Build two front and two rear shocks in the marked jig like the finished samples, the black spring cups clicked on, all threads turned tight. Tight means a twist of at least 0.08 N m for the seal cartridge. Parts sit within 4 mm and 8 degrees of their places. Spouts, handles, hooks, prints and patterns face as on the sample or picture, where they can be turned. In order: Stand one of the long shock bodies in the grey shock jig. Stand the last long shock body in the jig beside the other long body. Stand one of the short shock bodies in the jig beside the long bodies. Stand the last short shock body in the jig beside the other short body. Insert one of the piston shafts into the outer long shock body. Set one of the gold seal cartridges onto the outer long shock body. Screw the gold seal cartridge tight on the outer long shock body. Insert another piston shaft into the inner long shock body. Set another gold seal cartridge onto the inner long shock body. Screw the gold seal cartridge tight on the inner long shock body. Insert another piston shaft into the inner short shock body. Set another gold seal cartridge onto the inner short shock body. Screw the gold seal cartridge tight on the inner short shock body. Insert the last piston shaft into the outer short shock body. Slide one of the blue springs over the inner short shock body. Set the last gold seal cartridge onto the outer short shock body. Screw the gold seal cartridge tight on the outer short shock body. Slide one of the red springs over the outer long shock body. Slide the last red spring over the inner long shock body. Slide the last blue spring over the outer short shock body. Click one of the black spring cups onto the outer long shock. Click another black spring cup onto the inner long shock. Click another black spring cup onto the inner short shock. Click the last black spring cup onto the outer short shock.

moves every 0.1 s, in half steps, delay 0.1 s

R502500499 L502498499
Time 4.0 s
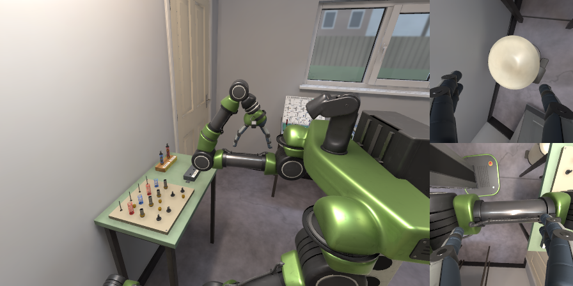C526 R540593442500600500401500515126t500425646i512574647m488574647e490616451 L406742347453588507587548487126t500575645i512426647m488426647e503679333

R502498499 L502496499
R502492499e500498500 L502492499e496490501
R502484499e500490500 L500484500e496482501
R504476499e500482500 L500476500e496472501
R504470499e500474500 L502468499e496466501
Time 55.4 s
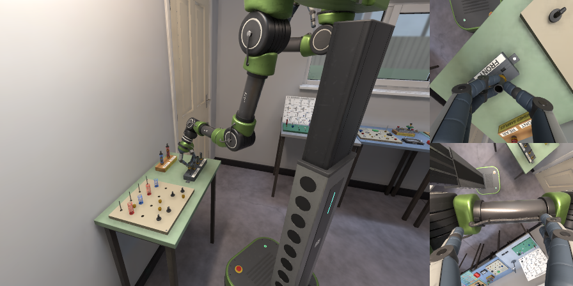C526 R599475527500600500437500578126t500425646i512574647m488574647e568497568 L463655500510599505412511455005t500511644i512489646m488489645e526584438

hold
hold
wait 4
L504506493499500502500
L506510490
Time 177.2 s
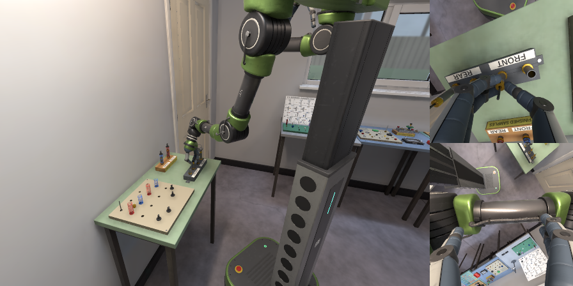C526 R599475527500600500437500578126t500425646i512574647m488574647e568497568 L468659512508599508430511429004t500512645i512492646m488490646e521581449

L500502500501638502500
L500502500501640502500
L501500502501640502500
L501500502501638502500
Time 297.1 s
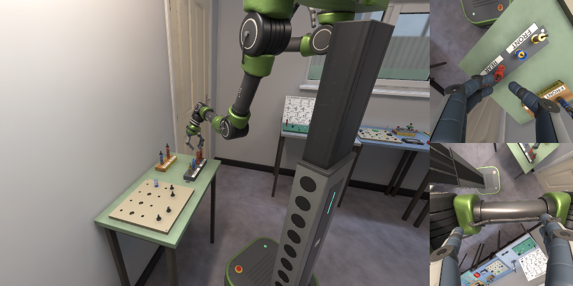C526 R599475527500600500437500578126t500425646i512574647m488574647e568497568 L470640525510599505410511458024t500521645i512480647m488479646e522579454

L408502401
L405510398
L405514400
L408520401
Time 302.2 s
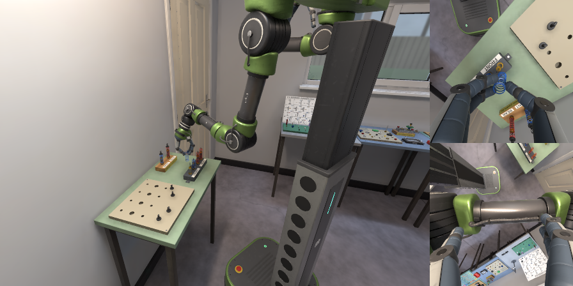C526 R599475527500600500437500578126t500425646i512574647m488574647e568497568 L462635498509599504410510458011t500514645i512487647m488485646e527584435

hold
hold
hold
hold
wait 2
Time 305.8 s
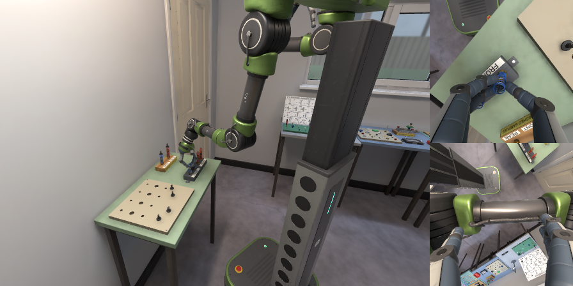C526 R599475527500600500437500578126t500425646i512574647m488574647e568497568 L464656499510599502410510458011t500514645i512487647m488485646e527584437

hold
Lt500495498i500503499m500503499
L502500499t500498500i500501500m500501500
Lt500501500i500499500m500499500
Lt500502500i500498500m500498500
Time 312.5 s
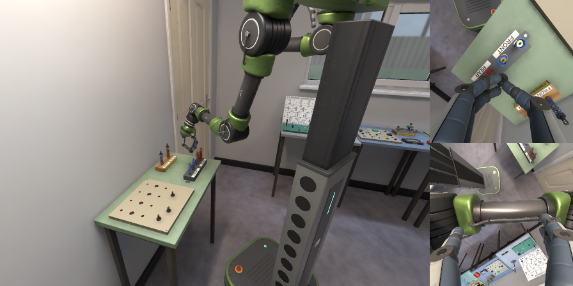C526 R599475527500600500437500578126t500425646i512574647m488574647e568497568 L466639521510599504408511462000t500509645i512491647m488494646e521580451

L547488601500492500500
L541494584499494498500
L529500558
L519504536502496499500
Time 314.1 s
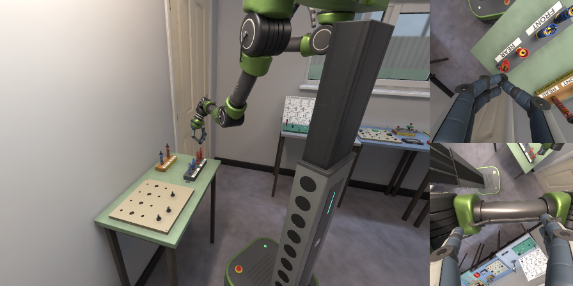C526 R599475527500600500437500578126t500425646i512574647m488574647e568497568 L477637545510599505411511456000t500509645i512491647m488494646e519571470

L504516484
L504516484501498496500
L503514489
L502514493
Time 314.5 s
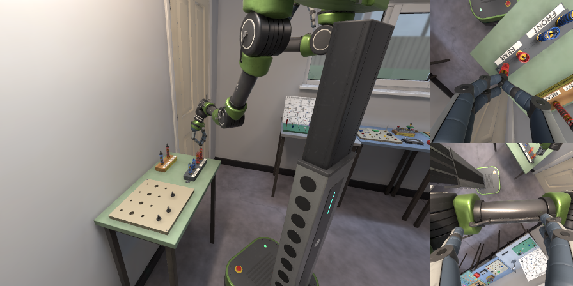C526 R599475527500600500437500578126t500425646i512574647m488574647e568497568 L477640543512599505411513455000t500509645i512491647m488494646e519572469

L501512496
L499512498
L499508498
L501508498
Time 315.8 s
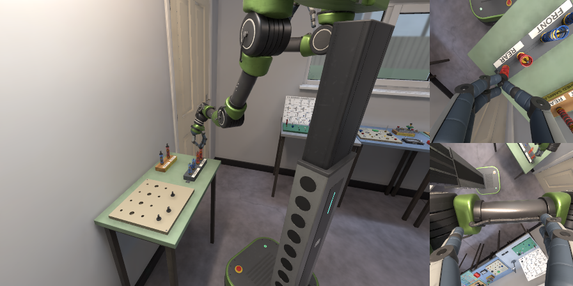C526 R599475527500600500437500578126t500425646i512574647m488574647e568497568 L477646543512599505412513455000t500509645i512491647m488494646e519572469

L501516496
L500520494
L500522494
L501524496
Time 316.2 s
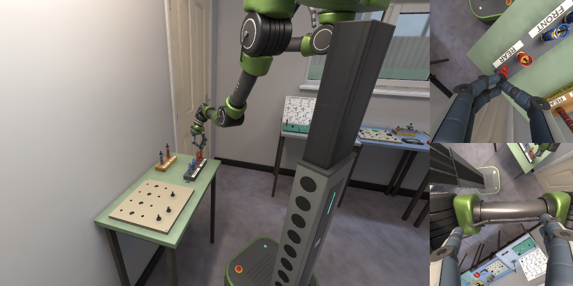C526 R599475527500600500437500578126t500425646i512574647m488574647e568497568 L477646543512599505412513455000t500507644i512489647m488494646e518571470

L503526495
hold
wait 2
L505510495
L505500495
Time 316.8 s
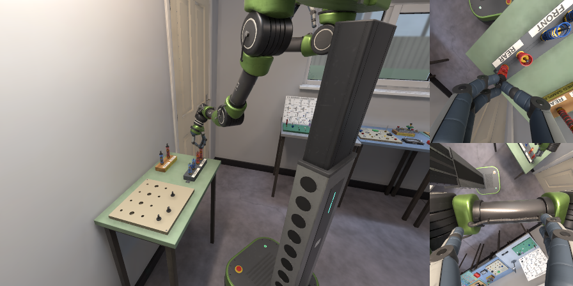C526 R599475527500600500437500578126t500425646i512574647m488574647e568498568 L477647543512599505412513455000t500507644i512488647m488494646e518571470

L505498496
hold
hold
hold
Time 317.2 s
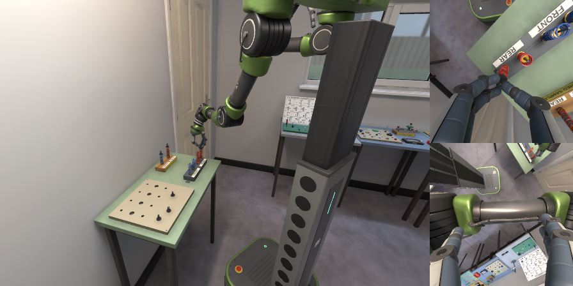C526 R599475528500600499437501578126t500425646i512574647m488574647e568497568 L477646543512599505412513455000t500508645i512489647m488494646e518571469

L503502495
Lt500498499i500504499
Lt500499500i500501500
Lt500501500i500499500m500499500
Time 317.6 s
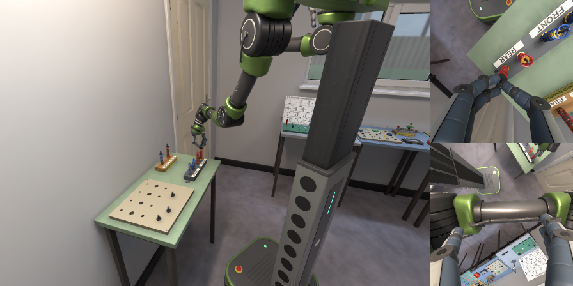C526 R599475527500600500437500578126t500425646i512574647m488574647e568497568 L477646543512599505412513455000t500508645i512489647m488494646e518571469

Lt500503500i500498499m500497500
Lt500504500i500497499m500496500
Lt500506500i500496499m500495500
Lt500506501m500495501
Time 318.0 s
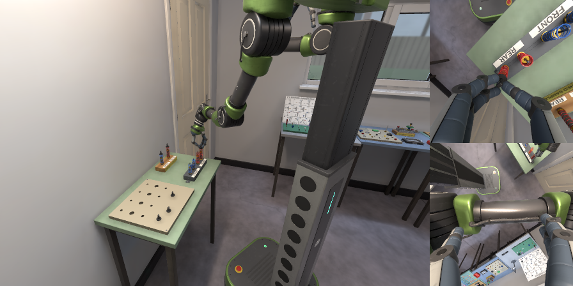C526 R599475527500600500437500578126t500425646i512574647m488574647e568497568 L477646543512599505412513455003t500510644i512487647m488491645e518571469

Li500498500m500496501
Lm500497501
Li500501500
Lm500498500
hold
Lm500499500
Lt500501500
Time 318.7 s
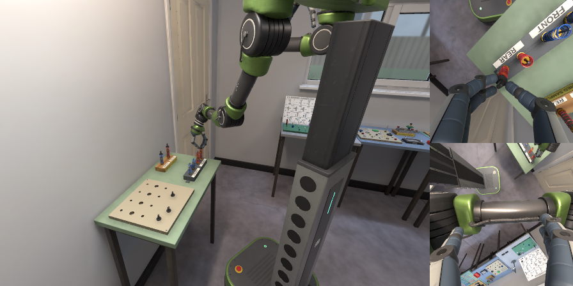C526 R599475527500600500437500578126t500425646i512574647m488574647e568497568 L477647543512599505412513455014t500516645i512485647m488485646e518572469

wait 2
L501492498
L501478498
L501456496
L501428496
L492426471500496500500
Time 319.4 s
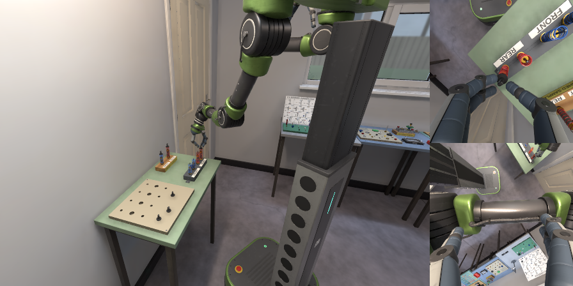C526 R599475527500600500437500578126t500425646i512574647m488574647e568497568 L477645543512599505412513455014t500516645i512485647m488485646e519572468

L476448432498492501500
L464480396498486501500
L457502377498484501500
L456512373501484502500
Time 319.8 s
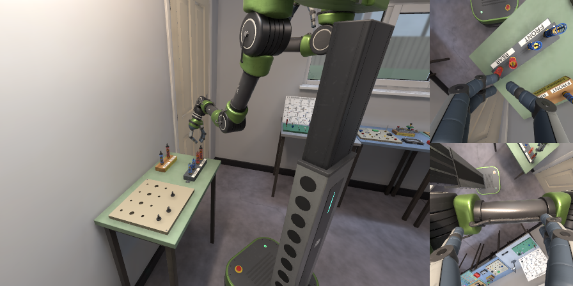C526 R599475528500600499437500578126t500425646i512574647m488574647e568497568 L475634536512599505413513452014t500516645i512485647m488485646e520576461

L456516373501484502500
L456520375501484502500
L456522375498482501500
L459524377498482501500
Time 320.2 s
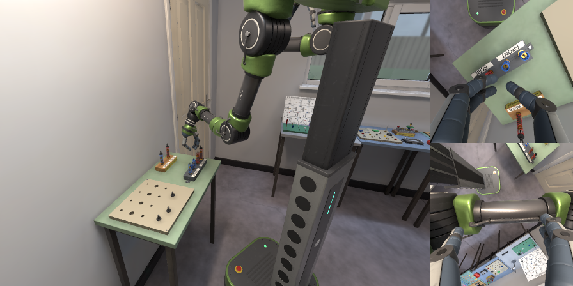C526 R599475527500600500437500578126t500425646i512574647m488574647e568497568 L466636512511599507419513443014t500516645i512485647m488485646e522582446

L459526377499484502500
L459530377499484502500
L459534377499484502500
L457536379499484502500
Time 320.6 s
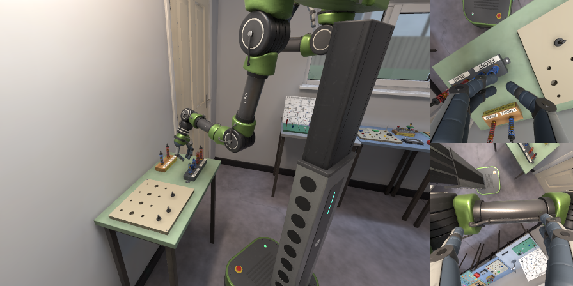C526 R599475527500600500437500578126t500425646i512574647m488574647e568497568 L459641491510599507425512435014t500516645i512485647m488485646e526584435

L458540381499484502500
L461546384499484502500
L463552390499484502500
L468556403499484502500
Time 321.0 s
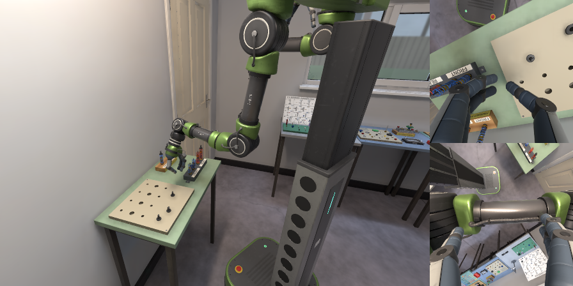C526 R599475527500600500437500578126t500425646i512574647m488574647e568497568 L452647472508599508431512429014t500516645i512485647m488485646e530585429

L474556424499486502500
L483552449501490502500
L492540471500494500500
L498526486500496500500
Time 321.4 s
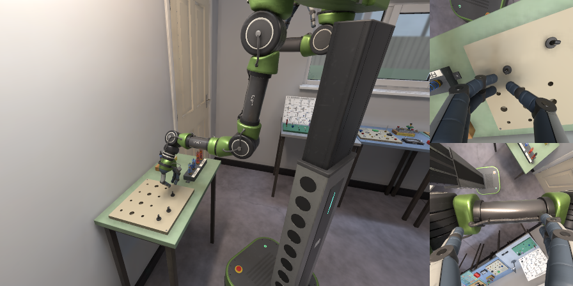C526 R599475527500600500437500578126t500425646i512574647m488574647e568497568 L446658456507599509438511422014t500516645i512485647m488485646e530585427

L501512496
hold
hold
hold
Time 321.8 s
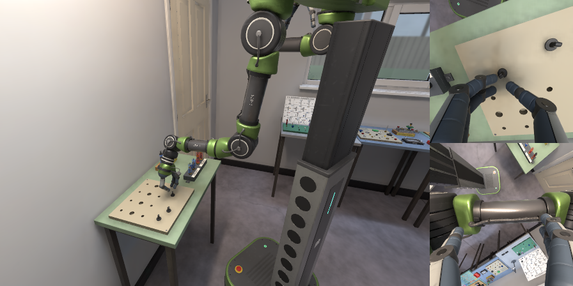C526 R599475527500600500437500578126t500425646i512574647m488574647e568497568 L446662454507599509439511421014t500516645i512485647m488485646e529585427

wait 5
L502504499
L504516499
L504528501501500502500
L502534501
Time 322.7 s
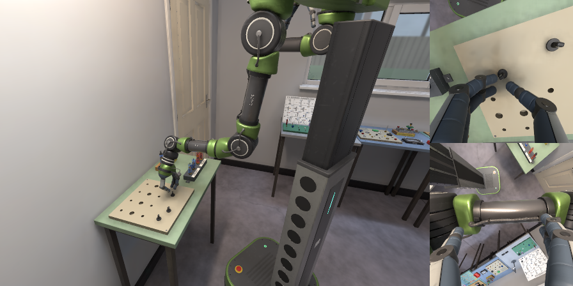C526 R599475527500600500437500578126t500425646i512574647m488574647e568497568 L446663454507599509439511421014t500516645i512485647m488485646e529585427

L502532499
L502522499
Lt500496500i500505500m500504500
L502504499
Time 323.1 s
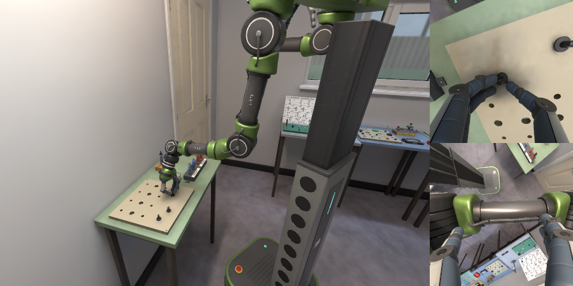C526 R599475527500600500437500578126t500425646i512574647m488574647e568497568 L446669454506599509439511421014t500516645i512485647m488485646e528585428

Lt500496500i500505500m500505500
Lt500496500i500505500m500505500
Lt500496500i500505500m500505500
Lt500498500i500503500m500505500
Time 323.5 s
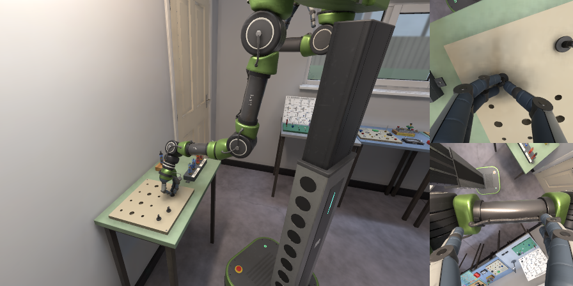C526 R599475527500600500437500578126t500425646i512574647m488574647e568497568 L446669454506599509439511421005t500512645i512490647m488490647e528585428

Lt500499500i500502499m500501500
Lt500496498i500504498m500501499
hold
Lt500495498i500505498m500502499
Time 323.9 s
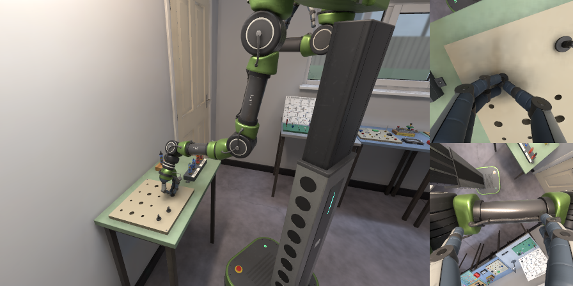C526 R599475527500600500437500578126t500425646i512574647m488574647e568497568 L446669454506599509439511421002t500511646i512491647m488493646e528585428

hold
hold
L502482499
L503462503500502500500
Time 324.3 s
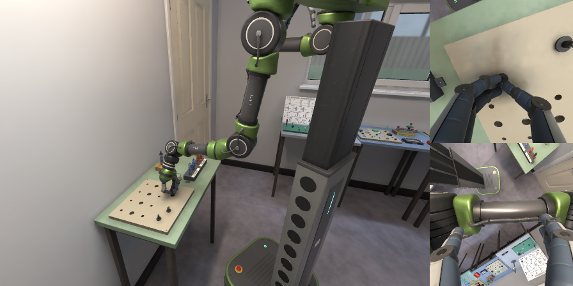C526 R599475527500600500437500578126t500425646i512574647m488574647e568497568 L446669454506599509439511421000t500510645i512491647m488495645e528585428

L508436523500508500500
L518418547500512500500
L528414575500516500500
L535420594499518498500
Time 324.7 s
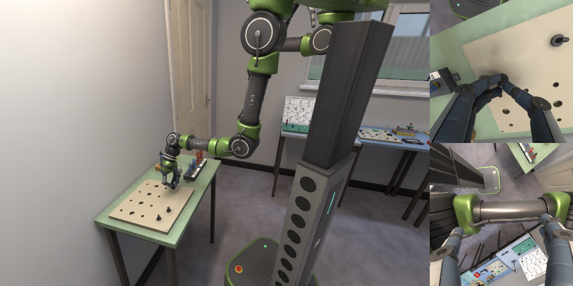C526 R599475527500600500437500578126t500425646i512574647m488574647e568497568 L448658459506599508436510424000t500509645i512491647m488495645e530585427

L539434607499518498500
L539442614499518498500
L542452617500518500500
L542458619502520499500
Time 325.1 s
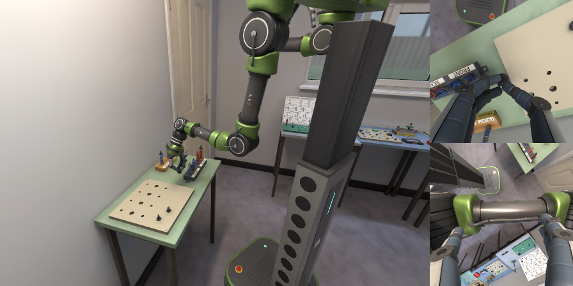C526 R599475527500600500437500578126t500425646i512574647m488574647e568497568 L453648475507599507429510431000t500509645i512491647m488495645e529585430

L543462621502520499500
L543466623501518498500
L543470623501518498500
L543474623501518498500
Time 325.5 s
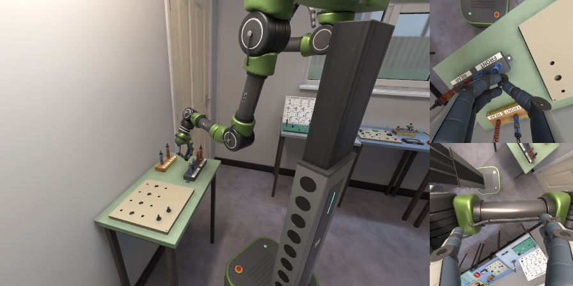C526 R599475527500600500437500578126t500425646i512574647m488574647e568497568 L461640500508599506420510440000t500509645i512491647m488495645e525584438

L543480621500518500500
L542482619500518500500
L538490604500516500500
L532494584502512499500
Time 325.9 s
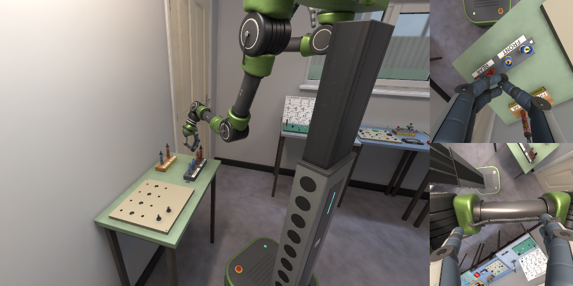C526 R599475527500600500437500578126t500425646i512574647m488574647e568497568 L467637519509599505415510448000t500509645i512491647m488495645e521580450

L523502558502508499500
L514504535502506499500
L507504517
hold
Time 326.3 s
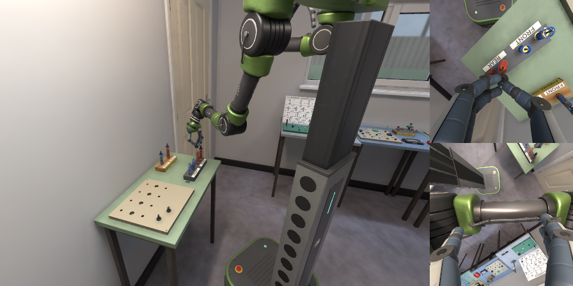C526 R599475527500600500437500578126t500425646i512574647m488574647e568497568 L472637532510599504412510454000t500509645i512491647m488495645e520577459

L502500499
hold
hold
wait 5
L502504493501498498500
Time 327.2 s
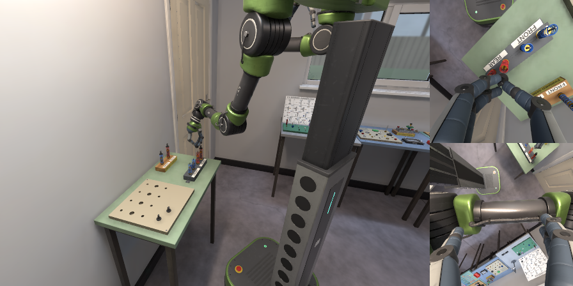C526 R599475527500600500437500578126t500425646i512574647m488574647e568497568 L472638532510599504412511454000t500509645i512491647m488495645e520577459

L505508488502496493500
L506512484504496493500
L506514484504496493500
L505514488
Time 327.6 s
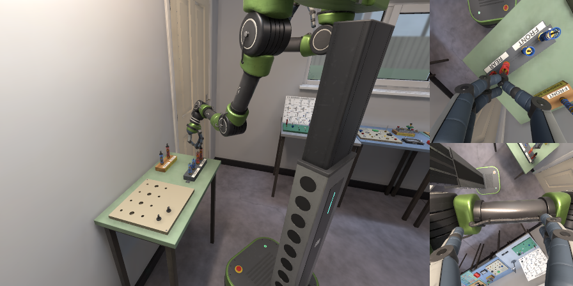C526 R599475527500600500437500578126t500425646i512574647m488574647e568497568 L473639531513599506413514453000t500509645i512491647m488495645e520577458

L503514495
L501512498
L502510499
L501510498
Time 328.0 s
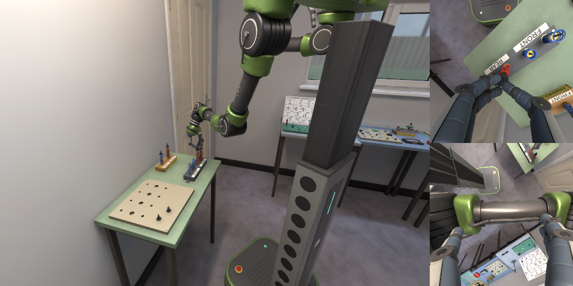C526 R599475527500600500437500578126t500425646i512574647m488574647e568497568 L473642530514599507414516452000t500509645i512491647m488495645e520578457

L501508498
hold
hold
L501500498
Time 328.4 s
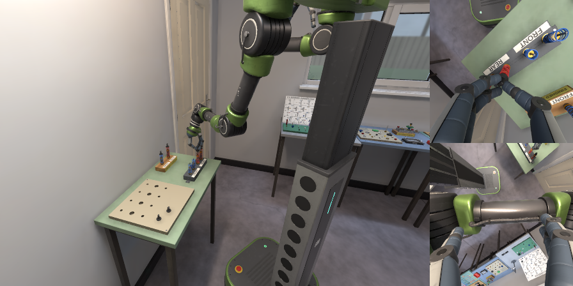C526 R599475527500600500437500578126t500425646i512574647m488574647e568497568 L473643530514599507414516452000t500509645i512491647m488495645e520578457

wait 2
L499506498
L499512498
L499516498
L501514498
